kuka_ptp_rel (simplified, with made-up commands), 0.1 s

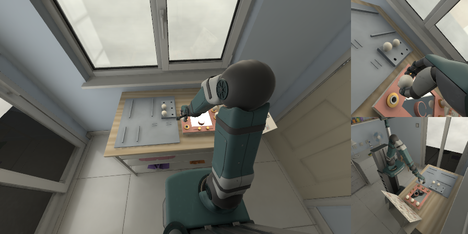R joints -6 17 134 -9 0, 511 61 879, 1 1 -100, 100 9 1, 33, tips 15 21 124, 24 69 125, 6 69 125. Torso joints 583. Base. Head -5 52. Camera 14 166 1528, 61 -6 -79, -9 -100 0

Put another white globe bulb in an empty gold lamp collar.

PTP_REL {A1 0.51, A2 -0.43, A3 1.64, A4 -1.20, A5 0.02}
GRIP(18.0)
